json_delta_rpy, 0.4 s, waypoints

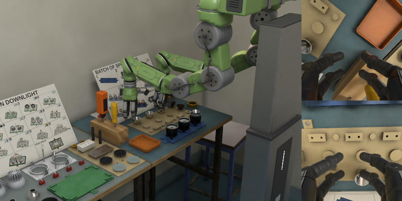R 508 -26 85, -1 -1 -100, 0 100 -1, 28, tips 19 -22 147, 18 22 147, -18 22 146, -18 -22 147. L 511 216 114, 0 0 -100, -57 82 0, 27, tips 19 22 147, 18 -22 146, -18 -22 147, -18 21 147. Base. Camera -807 1560 995, 61 -69 -39, -75 -66 0

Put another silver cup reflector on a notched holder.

{"right": {"position": {"x": 70.8, "y": 28.7, "z": -9.7}, "rotation": {"roll": 0.4, "pitch": -0.9, "yaw": 0.0}, "thumb": {"thumb_x": 0.0, "thumb_y": 0.1, "thumb_z": -0.3}, "index": {"index_x": 0.0, "index_y": -0.2, "index_z": 0.0}, "middle": {"middle_x": 0.0, "middle_y": 0.9, "middle_z": 0.6}, "ring": {"ring_x": 0.0, "ring_y": 0.3, "ring_z": 0.0}}, "left": {"position": {"x": -0.5, "y": 0.2, "z": 0.1}, "rotation": {"roll": -0.1, "pitch": 0.1, "yaw": 0.0}, "thumb": {"thumb_x": 0.0, "thumb_y": 0.2, "thumb_z": 0.0}, "index": {"index_x": 0.0, "index_y": -0.2, "index_z": 0.3}, "middle": {"middle_x": 0.0, "middle_y": 0.3, "middle_z": 0.1}, "ring": {"ring_x": 0.0, "ring_y": 0.4, "ring_z": 0.1}}, "base": {"forward": -0.1, "left": 0.0, "turn_left": 0.0}}
